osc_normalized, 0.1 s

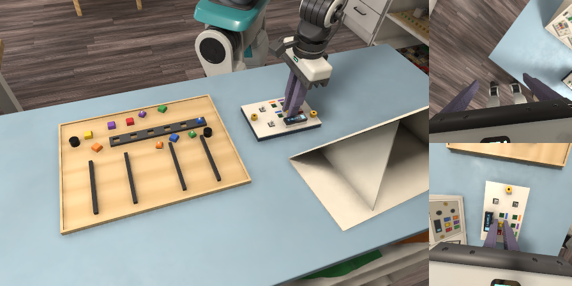R 295 -443 31, 0 0 -100, -68 73 0, 15. L 441 0 234, 0 0 -100, 0 -100 0, 128. Base. Camera 342 -1037 552, -25 60 -76, 91 41 3

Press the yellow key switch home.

[0.001, 0.000, -0.019, 0.000, 0.000, 0.000, 0.88, 0.000, 0.000, 0.000, 0.000, 0.000, 0.000, -1.00, 0.000, 0.000, 0.000]
